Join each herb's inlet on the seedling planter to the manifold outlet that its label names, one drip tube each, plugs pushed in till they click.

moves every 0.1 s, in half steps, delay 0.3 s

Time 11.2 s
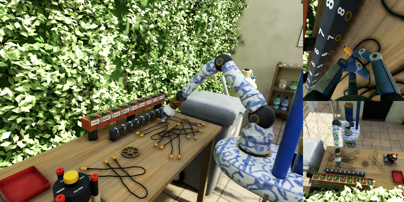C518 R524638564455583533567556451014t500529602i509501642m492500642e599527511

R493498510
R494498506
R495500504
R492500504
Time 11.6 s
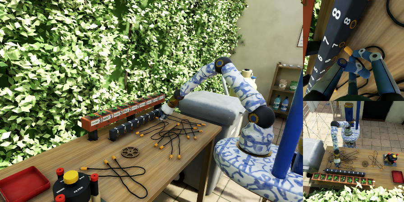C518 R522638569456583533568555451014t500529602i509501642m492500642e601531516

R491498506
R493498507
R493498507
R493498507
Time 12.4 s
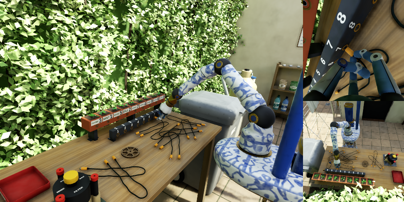C518 R519638571456584533568555451016t500529602i509504643m492504643e601534518

R492500504509500511500
R488498507517500521500
R483488508513498516500
R478484514504500508500
R479490520
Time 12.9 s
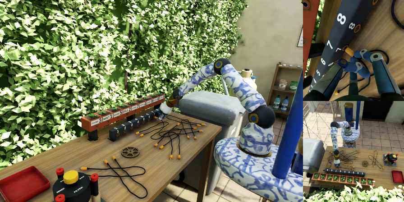C518 R519638571453581535566558452016t500529602i509505643m492505643e598532515

R475492519
R472492520
R475496519
R476494518
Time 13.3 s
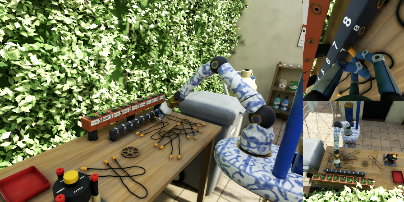C518 R518636572448576539562565455022t500529602i508512644m491511644e593531510

hold
hold
R480498515
hold
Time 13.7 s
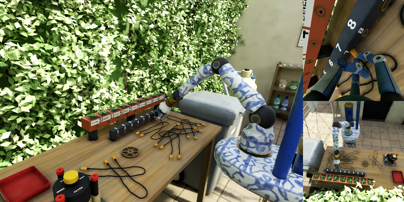C518 R516635573449577538562564455028t500529602i508516644m491516644e595532513

hold
R491504506
R501510498
R508512491e471492471
R512510489
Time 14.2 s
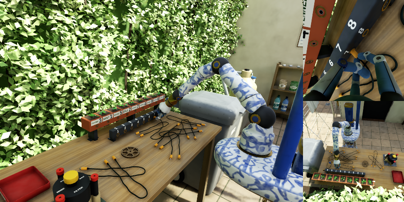C518 R516635573449577538562564455027t500529602i508516644m491516644e595532513

R509504494i485495492m514495492
Ri485499493m514500493
hold
R504500498
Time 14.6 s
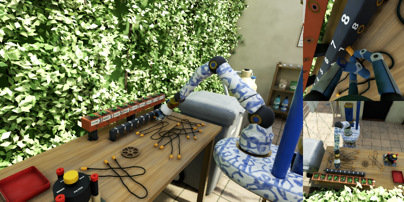C518 R518637571447576539561566456015t500529602i509503643m492502642e591530508

hold
hold
Ri504503499m494504500
Ri511507498m487508500
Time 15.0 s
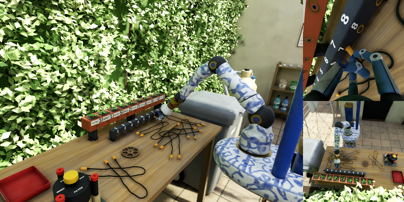C518 R518637571447575539561566456015t500529602i509503643m492502643e590530507

Rm489507498
Ri511506500m488507501
R500500500i501501503m499501503
Ri496498504m505499504
Ri493497503m507497503
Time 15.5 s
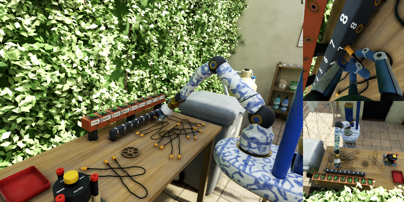C518 R519637571447575539561566456027t500529602i516508641m483508642e590530507

Ri495498503m506498502
hold
hold
Ri499500500
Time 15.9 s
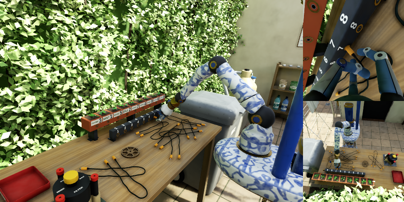C518 R519637571447575539561566456028t500529602i516508645m483509646e590530507

hold
R502494497
R515472488500506500500
R532448478501516498500
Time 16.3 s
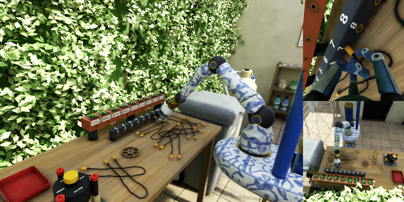C518 R519637571447575539561566456024t500529602i514507647m486508647e590530507

R542440473499540497500
R548444475498564496500
R551454479497578498500
R553462485498582499500
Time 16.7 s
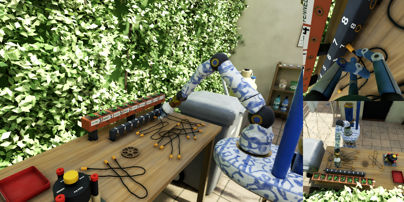C518 R522631568450575542559566453024t500529602i513508647m486508647e590524501

R553474492499584497500
R554484495499586497500
R553492500499586497500e444546458
R554496502499584497500e447552482
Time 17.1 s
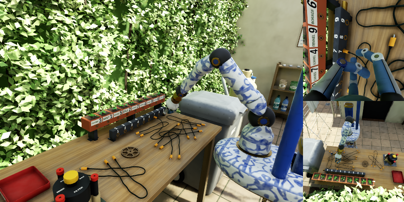C518 R534621564478577560526564428024t500529602i513508646m486508647e580519475

R552500501499584497500e457552507
R554500502499586497500e462554528
R554502505500586500500e469554542
R554504505500584500500e477554557
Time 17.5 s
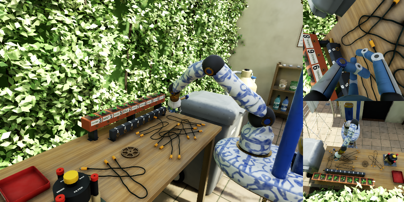C518 R547619564517578560478563425024t500529602i513508646m486508647e569527465

R557506505497584501500e486554568
R562508505499582502500
R564514505500582500500
R564524505499580502500
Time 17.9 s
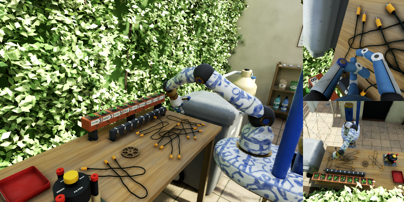C518 R560619564549578537437562453024t500529602i513508646m486508647e563538474

R557538505499570502500
R547548502499556502500
R530552498500534500500
R518548498500514500500
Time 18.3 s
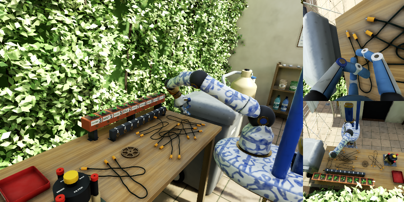C518 R574623564561580501420561499024t500529602i513508646m486508647e564548490

R507528497
hold
R500500500
hold
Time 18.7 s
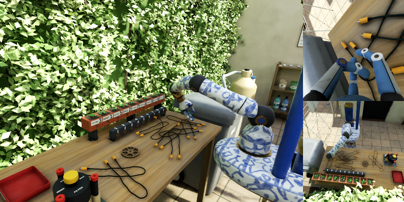C518 R582633564558580484423560521024t500529602i513508646m486508647e566555500

hold
hold
R513512494501500506500
R527524492504502512500e499482487
R527528492504502512500
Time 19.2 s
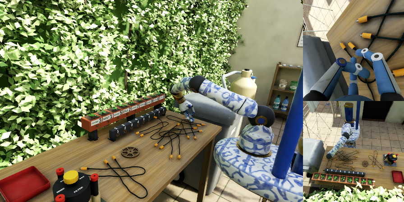C518 R582635564558580484423560521024t500529602i513508646m486508647e566556500

R522528493503500507500
R515526496
R509522497
R504512498
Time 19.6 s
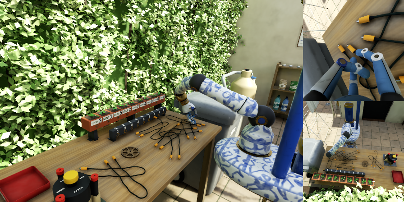C518 R586639563553584485419555523024t500529602i513508646m486508647e566553499

R501504498
Ri501502501m500502501
Ri502503502m500504501
Ri502504502m500506502
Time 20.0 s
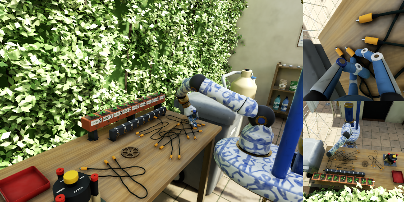C518 R588644562552584486419554523023t500529602i513507646m487506646e565554499

R500500500i503505503m499507502
R500498500i503506503m499508502
Ri504506503m499508502
hold
hold
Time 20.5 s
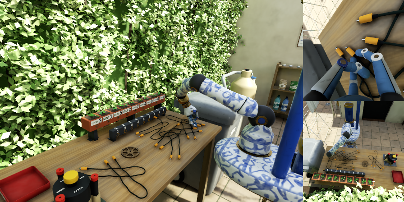C518 R588643562552584486419554523023t500529602i513508647m487508647e566554499

Ri492494498m507494498
Ri482489488m518487487
hold
Ri486494490m514492489
Ri487500494m514499493
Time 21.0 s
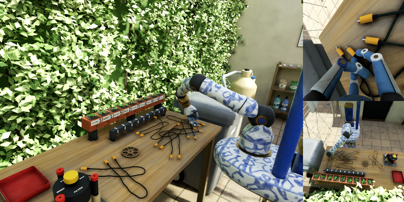C518 R588643562552584486419554523021t500529602i511507647m490508647e566554499

Ri487502494
hold
hold
hold
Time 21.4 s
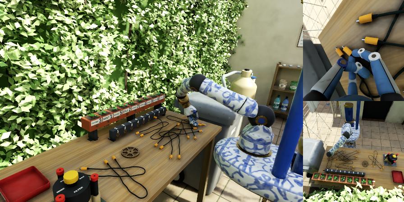C518 R588643562552584486419554523015t500529602i509500643m492500643e565554499

R494468501502492494500
R486442503506478487500
R472446503509456482500
R457460507512436482500
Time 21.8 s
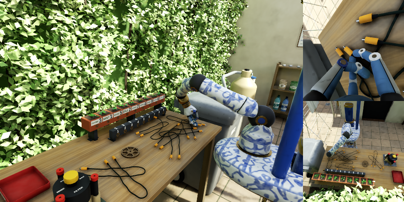C518 R588643562553584486419554522015t500529602i510501644m492502643e566554499

R450474507512424482500e466486403
R450484507513420485500e471488399
R451492508515420488500
R456496509516418491500
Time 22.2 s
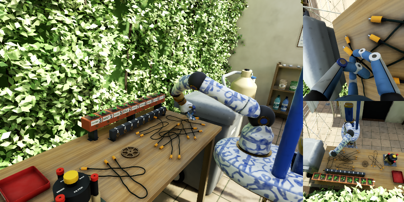C518 R581632564562577515423563497015t500529602i510501644m492502643e561548486

R457500507513418494500
R458500508511418498500
R460500509509416501500
R460502509506416502500
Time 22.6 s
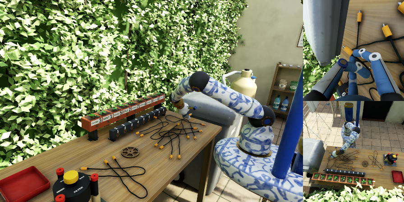C518 R570629567545568557442571461015t500529602i510501644m492502643e558544466

R458504513502416501500
R457504514498416499500e521472548
R454504515495418497500
R452504518490418493500
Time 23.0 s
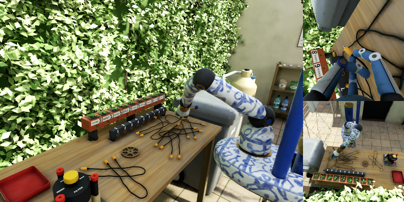C518 R560629570502564577475574438015t500529602i510501644m492502643e560540457

R448506520487420487500
R444508523488424482500e543486594
R443514524488434478500e524510576
R448520528492448476500
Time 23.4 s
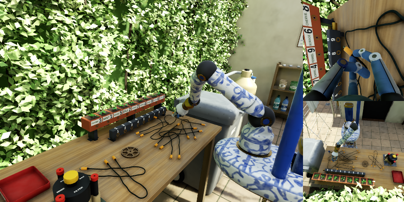C518 R548631573462569562520571433015t500529602i510501644m492502643e566533472

R459528525496470481500
R471532522497490486500
R485520512
R495506504
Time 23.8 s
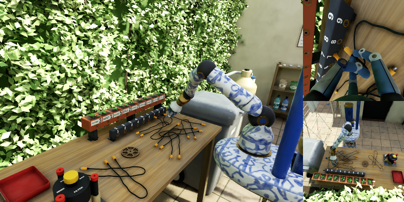C518 R535635577454580537559560446015t500529602i510501644m492502643e571534488

hold
hold
hold
hold
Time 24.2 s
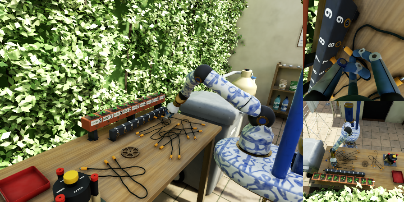C518 R532639579456583536563556447015t500529602i510501644m492502643e568540490

hold
R496494502503500499500
R492490504506498502500
R492494504503498502500
R494498506
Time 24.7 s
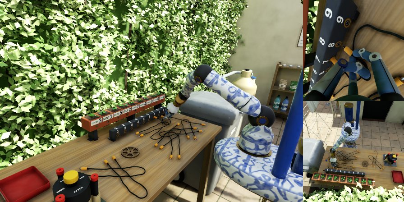C518 R532639579456582536563557447015t500529602i510501644m492502643e568540490

R494500506
R495500504
R492498504
R491498506
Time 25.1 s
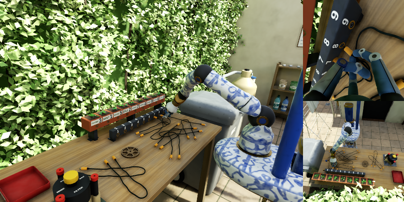C518 R530638580455581537563558448015t500529602i510501644m492502643e568540490

R493500507
R493498507
R492498504
hold
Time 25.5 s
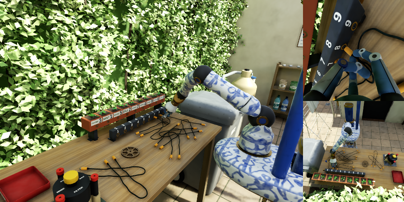C518 R529638581455581537563558448015t500529602i510502644m492503643e568541491

hold
hold
hold
R491498503506500509500
R486494507512500515500
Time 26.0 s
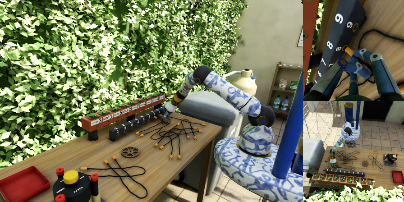C518 R528637582456581537563558448016t500529602i510504645m493505644e567541491

R483492510509500511500
R479494513
R476494515
R474494517
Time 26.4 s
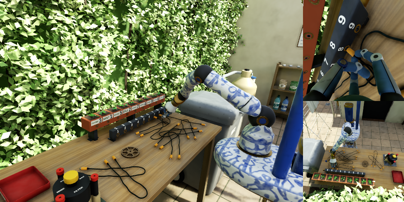C518 R528636582451577541559564451018t500529602i511507645m493508644e568540492

R471496519
R468496519
hold
hold
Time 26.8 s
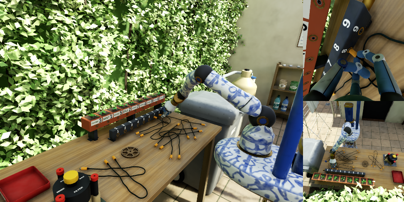C518 R526635584451577541559564451026t500529602i512513646m494515644e568541492

hold
hold
hold
hold
R469504513
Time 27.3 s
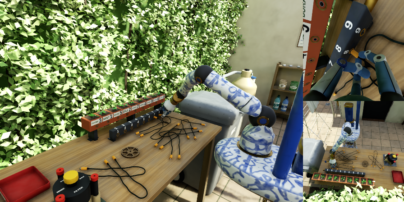C518 R526634584451577541559564451030t500529602i512517646m495519644e568541492

R468504512
hold
hold
hold
hold
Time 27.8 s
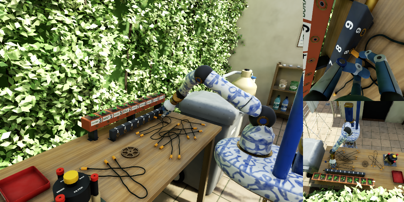C518 R525634584452577541559564451032t500529602i513518646m495520644e568541492

hold
R466504511
R463504509
hold
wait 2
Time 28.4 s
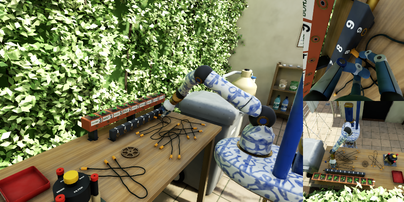C518 R524634584451577541559564451032t500529602i512519646m495519644e568541492

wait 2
R486510500
R497516491
R506518484
R511514483m510490493
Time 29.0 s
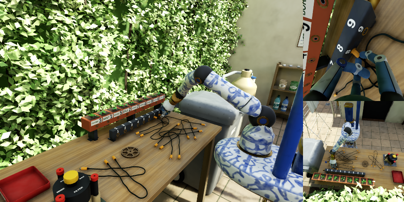C518 R524634584451577541559564451031t500529602i513519646m495518644e568542492

R506508487i482497492m510497494
Ri483501493m511501495
hold
hold
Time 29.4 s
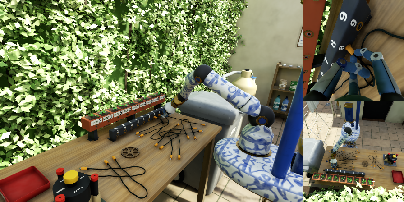C518 R526637581450576542558565452016t500529602i513503645m495502642e568540491

Ri504502500m491505502
R502502494i507504499m485509502
Ri509506499
Ri508505499m489506502
Ri500501501m499500501
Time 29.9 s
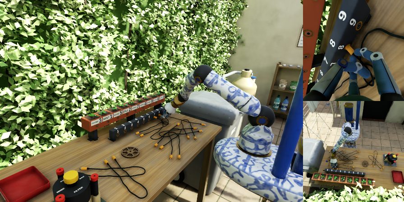C518 R527638581450576542558565452018t500529602i514504645m493504643e568540491

Ri495500502m504498501
Ri493499502m506497501
Ri494499501
Ri496500501
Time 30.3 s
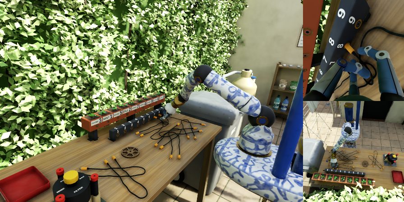C518 R527638580450576542558565452032t500529602i521508645m481510645e568540491

hold
hold
R515474481500496500500
R528452461500488500500
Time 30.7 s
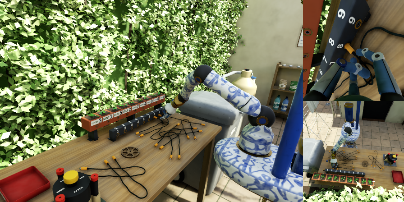C518 R527638580450576542558565452025t500529602i514508647m486508646e568540491

R517448439498470499500
R492460425498450499500
R471474421497436498500e514480493
R459486424498430496500
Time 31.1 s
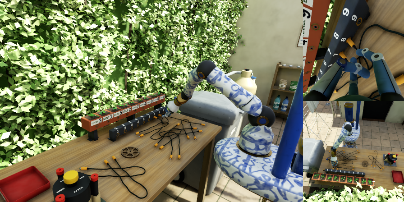C518 R530631575447575538562566456024t500529602i514508647m486508646e571534488

R452494432498426496500
R450498435498424496500
R447500435499424497500
R444502436499426497500
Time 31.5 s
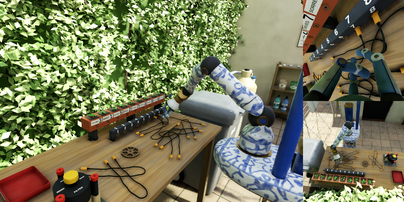C518 R523626557437577510576564490024t500529602i513508647m486508646e574529486

R444506433499428497500
R444510433498432499500
R444514436498444499500
R450520442500456500500e471546497
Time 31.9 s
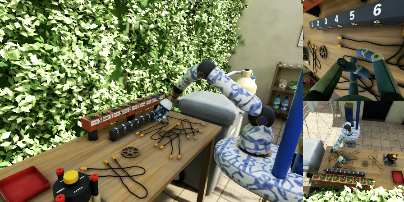C518 R512626541444579475572561533024t500529602i513508647m486508646e571535490

R464530457500474500500
R477538473500490500500
R491524489
R498506496
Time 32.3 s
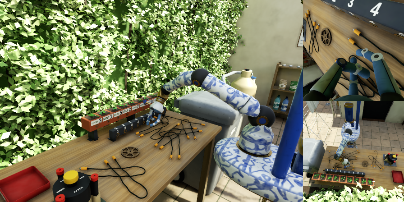C518 R501630527459580456554560559024t500529602i513508647m486508646e565545491

hold
hold
hold
R487512494500504500500
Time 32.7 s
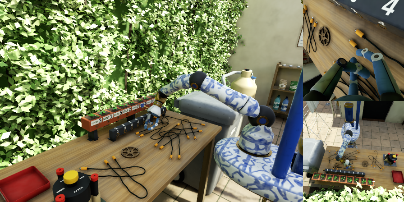C518 R499634524460580455553560560024t500529602i513508647m486508646e563549491

R477526487501506498500
R476532486
R480530487503504499500
R487526491
R492520494
